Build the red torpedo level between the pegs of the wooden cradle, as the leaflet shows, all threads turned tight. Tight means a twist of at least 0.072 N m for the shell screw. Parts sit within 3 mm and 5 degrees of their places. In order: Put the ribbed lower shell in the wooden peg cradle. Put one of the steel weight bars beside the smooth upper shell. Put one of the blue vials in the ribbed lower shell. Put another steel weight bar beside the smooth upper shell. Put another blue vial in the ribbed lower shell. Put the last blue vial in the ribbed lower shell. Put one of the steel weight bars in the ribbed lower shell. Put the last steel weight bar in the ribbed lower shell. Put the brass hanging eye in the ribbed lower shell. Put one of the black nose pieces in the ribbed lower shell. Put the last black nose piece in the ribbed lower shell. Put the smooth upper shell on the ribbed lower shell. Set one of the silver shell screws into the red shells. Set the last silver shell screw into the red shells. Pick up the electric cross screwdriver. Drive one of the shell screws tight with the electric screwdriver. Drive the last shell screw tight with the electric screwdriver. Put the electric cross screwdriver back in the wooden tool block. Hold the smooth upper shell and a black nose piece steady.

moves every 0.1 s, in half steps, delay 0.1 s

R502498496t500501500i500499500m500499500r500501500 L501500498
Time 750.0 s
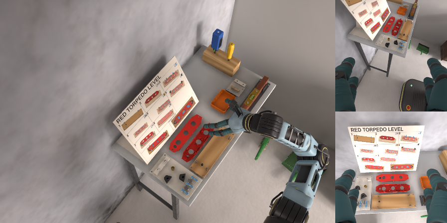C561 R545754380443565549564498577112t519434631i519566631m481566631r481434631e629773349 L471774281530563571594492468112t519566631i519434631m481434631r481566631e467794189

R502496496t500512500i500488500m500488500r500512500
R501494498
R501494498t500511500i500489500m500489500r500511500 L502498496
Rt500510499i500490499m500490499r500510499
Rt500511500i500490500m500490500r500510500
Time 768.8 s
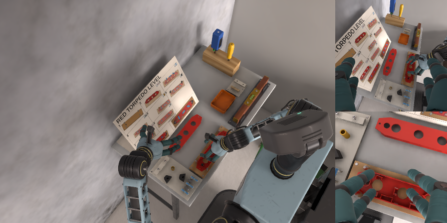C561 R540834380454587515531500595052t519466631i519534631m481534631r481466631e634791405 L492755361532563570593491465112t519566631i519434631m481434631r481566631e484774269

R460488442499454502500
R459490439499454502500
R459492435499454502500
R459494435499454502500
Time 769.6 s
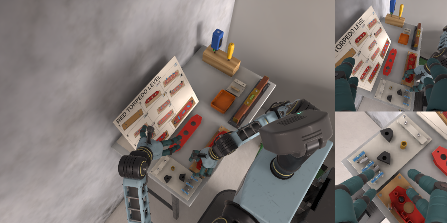C561 R526831359452587489478500598052t519466631i519534631m481534631r481466631e617795404 L491755361532563570593491465112t519566631i519434631m481434631r481566631e484774269

R463502441499454502500
R466504444499454502500
R468504449499454502500
R473506453499454502500
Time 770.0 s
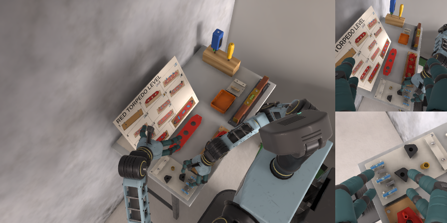C561 R519832348455586476452500588052t519466631i519534631m481534631r481466631e606796404 L491755361532563570593491465112t519566631i519434631m481434631r481566631e484774270

R477506459497454503500
R481508465497456503500
R486508475497460501500
R492510482499466502500
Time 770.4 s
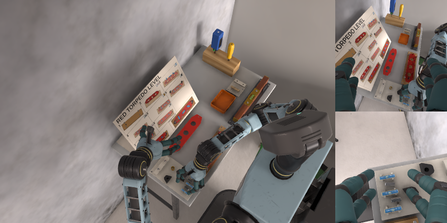C561 R515833340462586464431500572052t519466631i519534631m481534631r481466631e598794403 L491755361532563570593491465112t519566631i519434631m481434631r481566631e484774269

R497508490499476502500
R500504494499486502500
hold
hold
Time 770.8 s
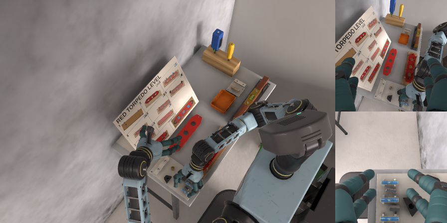C561 R514835338468585458420499560052t519466631i519534631m481534631r481466631e595793403 L491755361532563570593491465112t519566631i519434631m481434631r481566631e484774269

hold
R502506501t500506500i500494500m500494500r500506500
R502512501500502500500t500502500i500498500m500498500r500502500
R502516501498504499500t500507499i500490499m500490499r500510499e500498500
R503516499t500505500i500495500m500495500r500505500
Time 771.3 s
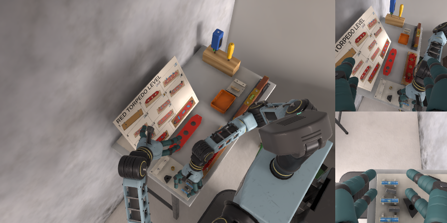C561 R514836338468585458420500560046t519469631i519532631m481532631r481468631e595793403 L491755361532563570593491465112t519566631i519434631m481434631r481566631e484774269

R502520501500504500500t500505500i500495500m500495500r500505500
R503522499t500504500i500496500m500496500r500504500
R503524499t500504499i500494499m500494499r500506499
R503522499t500509497i500485496m500485496r500515496
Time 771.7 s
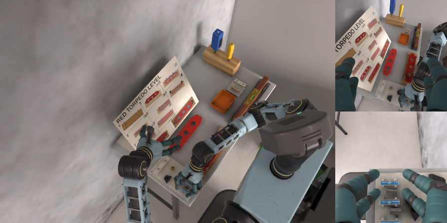C561 R514839338468585458421500561035t519474631i519526631m481526631r481474631e595793403 L491755361532563570593491465112t519566631i519434631m481434631r481566631e484774269

R502516501t500502499i500496499m500496499r500503499
Rt500507498i500490497m500490497r500510497
Rt500497502i500506502m500506502r500494502
Rt500497502m500507503r500494503
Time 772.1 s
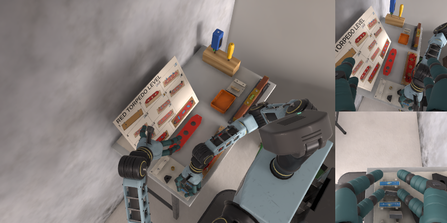C561 R514842338468585459421500561021t519480629i519517629m481518629r481481629e596794402 L491755361532563570593491465112t519566631i519434631m481434631r481566631e484774269

Rm500508503r500493503
Rm500504501r500497501
Rt500505500i500496501m500494500r500505500
Rt500505500i500496500m500493499
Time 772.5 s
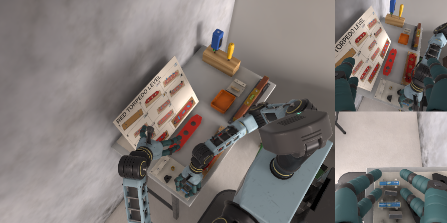C561 R514842338468585459421500561028t519477631i519522631m481524632r481476632e596794402 L491755361532563570593491465112t519566631i519434631m481434631r481566631e484774269

Rt500505500i500495500r500506499
Rt500501499i500498499r500502499
Rt500504499i500493498m500493498r500507498
Rt500507497i500489496m500488496r500511496
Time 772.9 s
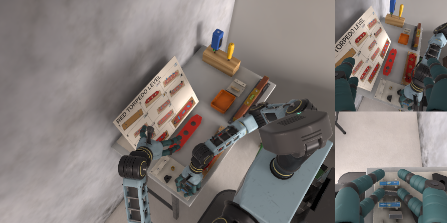C561 R514842338468585459421500561019t519483631i519518631m481519631r481481631e596794402 L491755361532563570593491465112t519566631i519434631m481434631r481566631e484774269

Rt500508498i500488496m500487496r500513496
Rm500488496
R502494501
R502484501t500494503i500509504m500499501r500502501
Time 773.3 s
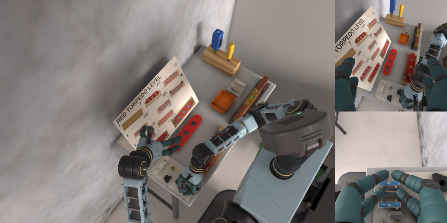C561 R514842338468585459421500561001t519490628i519507627m481516631r481482631e596794402 L491755361532563570593491465112t519566631i519434631m481434631r481566631e484774269

R503474503500506500500
R505468510500514500500t500495502r500503500
R506468524500526500500r500504499
R508468540500536500500m500497499
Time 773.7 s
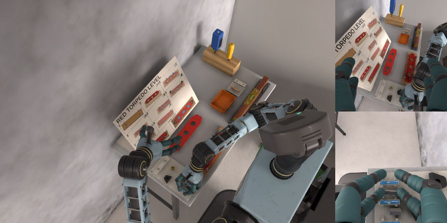C561 R514839338467585459423500564013t519485631i519514631m481518632r481482632e596794403 L491755361532563570593491465112t519566631i519434631m481434631r481566631e484774269

R512472558500542500500m500496499r500505499
R516476575500546500500m500496498
R518482591500546500500m500495498r500505499
R519486600500546500500r500505498
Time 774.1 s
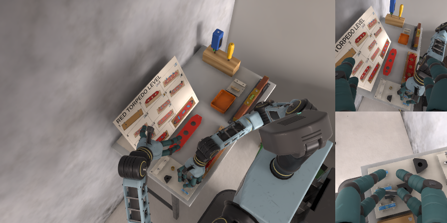C561 R515834347458585468439500579015t519485631i519516631m481518632r481483632e603794405 L491755361532563570593491465112t519566631i519434631m481434631r481566631e484774269

R521494607500546500500r500506498e557482531
R522498609500548500500m500494498e557480531
R522504609501548498500
R521510605503548499500m500493498r500506498
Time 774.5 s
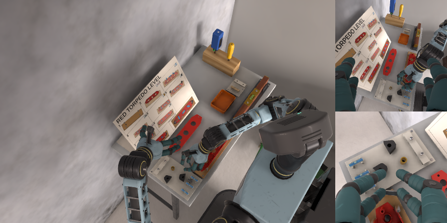C561 R518832365451585480462501593015t519485631i519516631m481518632r481483632e613791410 L491755361532563570593491465112t519566631i519434631m481434631r481566631e484774269

R520516598503546499500
R519522589502546501500m500493497r500507497
R518526576502546501500m500492497
R514530559502544501500
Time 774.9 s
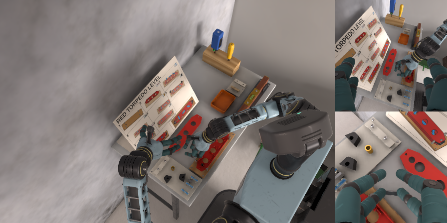C561 R521835382448585493489501599015t519485631i519516631m481517632r481483632e621789412 L491755361532563570593491465112t519566631i519434631m481434631r481566631e484774269

R510532540500536500500
R507532522500524500500m500492497r500508498
R505528510500514500500m500491497
R503524503
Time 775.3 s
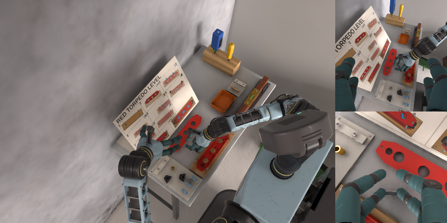C561 R522840391448585505510501599015t519485631i519516631m481517631r481483631e624790410 L491755361532563570593491465112t519566631i519434631m481434631r481566631e484774269

R502518501r500509497
Rm500491497
Rm500490497
Rr500510497
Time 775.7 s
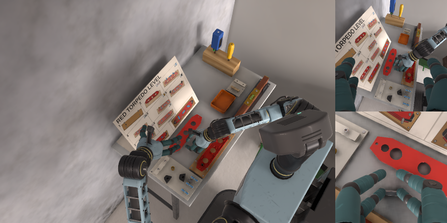C561 R522843392448585506513501599015t519485631i519516631m481517631r481483631e625791408 L491755361532563570593491465112t519566631i519434631m481434631r481566631e484774269

hold
hold
Rt500493500i500507500m500497498r500502497
Rm500498498r500501497
Rm500499498r500500497
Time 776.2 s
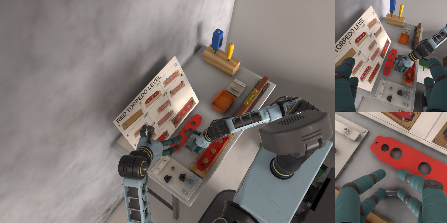C561 R522843391448585506513501599020t519482631i519518631m481517631r481482631e625791408 L491755361532563570593491465112t519566631i519434631m481434631r481566631e484774269

Rm500500498
Rm500501499r500500499
Rm500502499r500499500
Rm500502500r500498501
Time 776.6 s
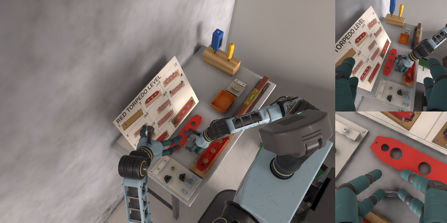C561 R522844391448585506513501599028t519478631i519522631m481519629r481481629e625791408 L491755361532563570593491465112t519566631i519434631m481434631r481566631e484774269

Rm500503501r500497502
Rr500497502
Rm500503502
Rm500502501
Rr500499500
hold
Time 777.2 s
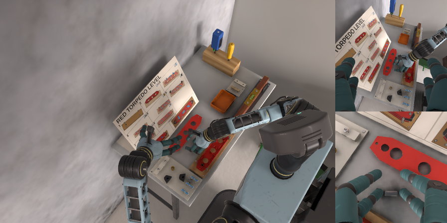C561 R522843391448585506513501599029t519478631i519523631m481522631r481478631e625791408 L491755361532563570593491465112t519566631i519434631m481434631r481566631e484774269

hold
R501498498e494492510
Re489484524
Re485478533
R503496499
R502490501
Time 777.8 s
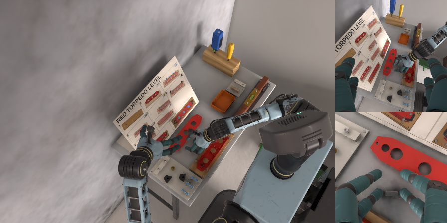C561 R522843391448585507513500599029t519478631i519523631m481523631r481477631e623789411 L491755361532563570593491465112t519566631i519434631m481434631r481566631e484774269

R501478496500502500500
R499464491500506500500
R493456467501514498500
R486452437501522498500
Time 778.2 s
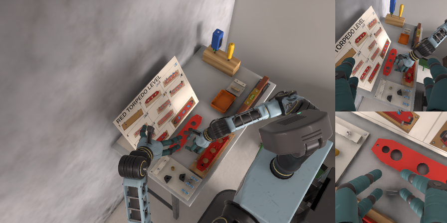C561 R522841391448585507514500599029t519478631i519523631m481523631r481477631e623788413 L491755361532563570593491465112t519566631i519434631m481434631r481566631e484774269

R480458408501528498500
R476466390500530500500
R474474380500528500500
R473482376500528500500e422542403
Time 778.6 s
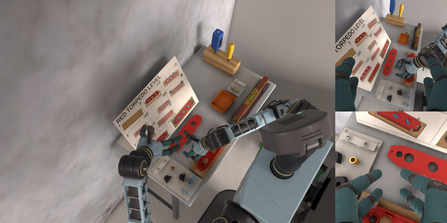C561 R519834379450586514528500596029t519478631i519523631m481523631r481477631e615795404 L491755361532563570593491465112t519566631i519434631m481434631r481566631e484774269

R474490374500526500500e423532399
R474494374500526500500e425522396
R475500377500526500500e435514387
R476506381500530500500e442506379
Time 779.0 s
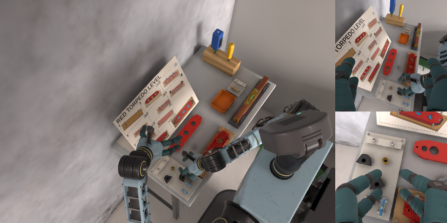C561 R515832358454586522543500590029t519478631i519523631m481523631r481477631e603802387 L491755361532563570593491465112t519566631i519434631m481434631r481566631e484774270

R481512400500528500500
R488514427500526500500e462494427
R495512457500518500500e473492464
hold
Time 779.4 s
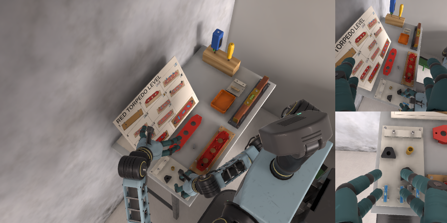C561 R511833341458586530557499582029t519478631i519523631m481523631r481477631e594802369 L491755361532563570593491465112t519566631i519434631m481434631r481566631e484774270

hold
hold
hold
R503502499t500501500i500499500m500499500r500501500
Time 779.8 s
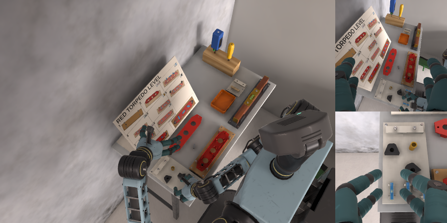C561 R511834338460586532561499579029t519478631i519523631m481523631r481477631e592802368 L491755361532563570593491465112t519566631i519434631m481434631r481566631e484774270

R504514501498498499500t500505500i500495500m500495500r500505500e512504492
R503524503e524506483
R505530504e525506480
R504530501t500503499i500495499m500496499r500504499e522504483
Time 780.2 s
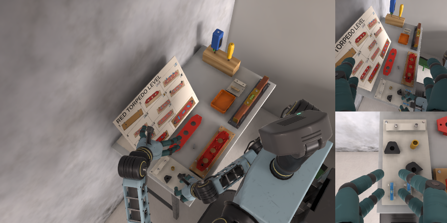C561 R511837339460586531560500580021t519482631i519519631m481519631r481481631e594802366 L491755361532563570593491465112t519566631i519434631m481434631r481566631e484774269

R504526501499500502500t500501500i500499500m500499500r500500501
R502520501r500501500
R502512501
hold
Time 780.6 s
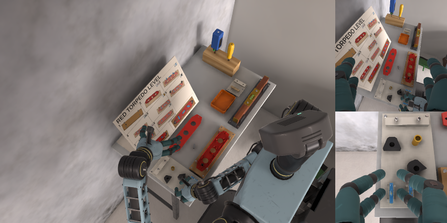C561 R511841339459586530560500580017t519483631i519517631m481517631r481482631e596803364 L491755361532563570593491465112t519566631i519434631m481434631r481566631e484774269

hold
hold
Rt500505500i500495500m500496500r500504500
hold
Rt500505500i500495500m500495500r500504500
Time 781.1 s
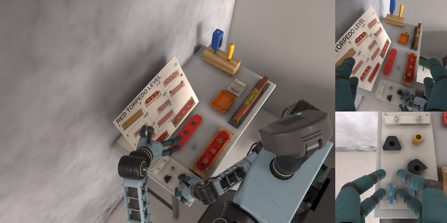C561 R511842339459586530560500580014t519485631i519515631m481516631r481484631e597803364 L491755361532563570593491465112t519566631i519434631m481434631r481566631e484774269

Rt500505500i500495500m500495500r500504500
Rt500505500i500495500m500495500r500504500
Rt500505500i500495500m500495500r500504500
Rt500505500i500495500m500501500r500499500
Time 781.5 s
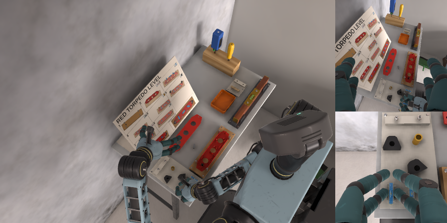C561 R511842339459586530560500580002t519492631i519510631m481511631r481488631e597803364 L491755361532563570593491465112t519566631i519434631m481434631r481566631e484774269

Rt500501500i500499500m500498500r500501500
Rt500503498i500495497m500493497r500506497
Rt500505496i500490495m500488495r500512495
R503490499t500507496i500488494m500486494r500514494
R506478502t500501499i500497498m500495498r500505498
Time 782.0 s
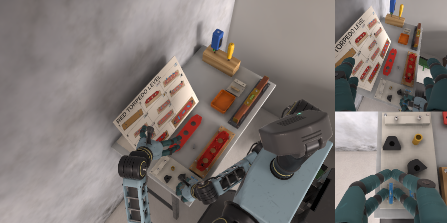C561 R511842339459586530560500580000t519494630i519507630m481510631r481489631e597803364 L491755361532563570593491465112t519566631i519434631m481434631r481566631e484774269

R515462517499500497500t500501500i500498499r500504499e516502491
R528454539498500495500t500501500e530506499
R546456569494502493500
R563464593494502493500r500505498
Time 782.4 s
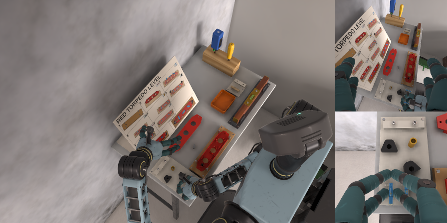C561 R513837341460587529560500580000t519494630i519507630m481510631r481489631e599803364 L491755361532563570593491465112t519566631i519434631m481434631r481566631e484774269

R573478610495502492500
R579490617497500492500e578502571
R579504617497500492500i500497499e581496574
R574514613495500492500e579490572
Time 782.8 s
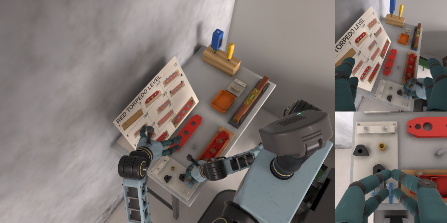C561 R523832357464590526560501580000t519494630i519507630m481510631r481489631e611805372 L491755361532563570593491465112t519566631i519434631m481434631r481566631e484774269

R560526590495502492500e566486556
R544530564497502492500
R525524535
R513514516
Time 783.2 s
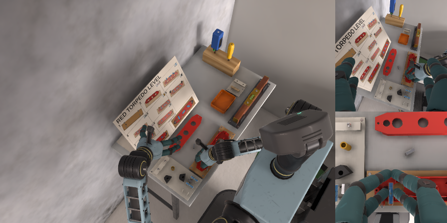C561 R534836373468592523561501580000t519494630i519507630m481510631r481489631e623803382 L491755361532563570593491465112t519566631i519434631m481434631r481566631e484774269

hold
hold
hold
R503508499500498500500
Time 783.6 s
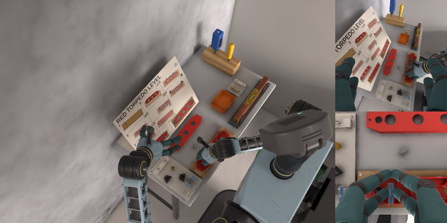C561 R535838375469592523561500579000t519494630i519507630m481510631r481489631e624802383 L491755361532563570593491465112t519566631i519434631m481434631r481566631e484774269

R504516500
R504518500503498503500
R503510499505498508500
R503504497508500512500
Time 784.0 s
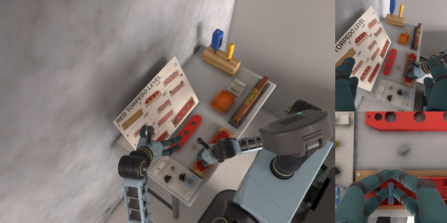C561 R535840375469592523560500580000t519494630i519507630m481510631r481489631e625802384 L491755361532563570593491465112t519566631i519434631m481434631r481566631e484774269

R505500498510500513500
R505502498510500513500
R505504498508500512500
R503504497507500509500
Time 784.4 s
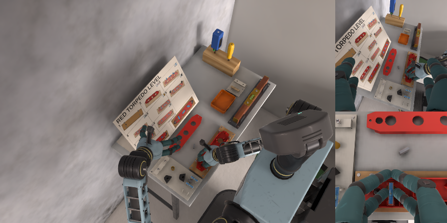C561 R536840375462588528560500580000t519494630i519507630m481510631r481489631e628801384 L491755361532563570593491465112t519566631i519434631m481434631r481566631e484774269

hold
R503500499
hold
hold
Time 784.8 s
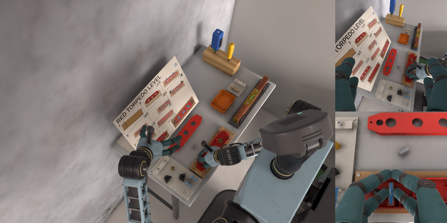C561 R536841375459586530560500580000t519494630i519507630m481510631r481489631e630801384 L491755361532563570593491465112t519566631i519434631m481434631r481566631e484774269

Rt500500499i500498499m500496499r500503499
R503496499t500494500i500505500m500502499r500498499
R503494499t500487501i500512501m500509500r500492500
R503490499500498500500t500486501i500514501m500511500r500490500
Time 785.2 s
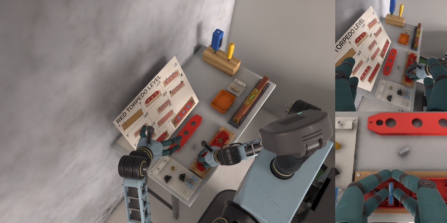C561 R536841375460586530560500580002t519491630i519509630m481512631r481488631e630801384 L491755361532563570593491465112t519566631i519434631m481434631r481566631e484774269

R501482498500494500500
R499474497500486500500
R495470492500474500500r500496501
R491474486500464500500r500499500e496492537
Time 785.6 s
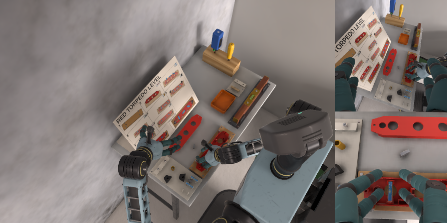C561 R536838374458586528556500583026t519479631i519521631m481521631r481479631e630801384 L491755361532563570593491465112t519566631i519434631m481434631r481566631e484774269

R486478480500456500500e492492542
R483482476499452502500
R482482474499452502500
R480484469499452502500
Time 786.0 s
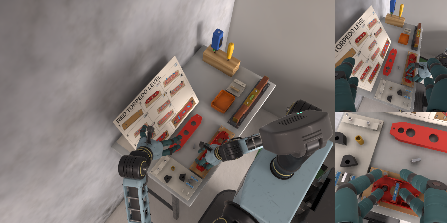C561 R533834371452586517534500594027t519478631i519521631m481522631r481479631e629799390 L491755361532563570593491465112t519566631i519434631m481434631r481566631e484774269

R479486466500452500500
R476488463498450499500
R474492462498450499500
R475494460498450499500e462496526
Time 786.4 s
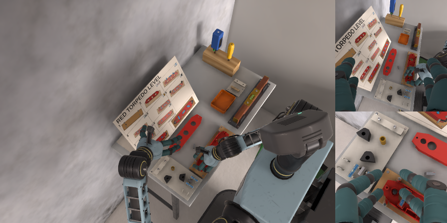C561 R529832365450586503506500600027t519478631i519521631m481522631r481479631e625799395 L491755361532563570593491465112t519566631i519434631m481434631r481566631e484774269

R473494459499452502500e460496525
R475496460499452502500
R475498460499452502500
R477500461500452500500
